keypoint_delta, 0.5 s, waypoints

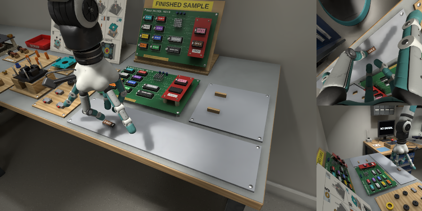R -163 349 411, 0 100 0, 51 0 86, 26, tips 0 -21 147, 109 -35 133, 12 17 146, -12 17 146, -113 -37 129. Camera 406, -5 64 77, 100 7 0

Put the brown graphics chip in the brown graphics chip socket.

R495544503502500504497500497t500500500i503499497m500500500r500499500l500500500
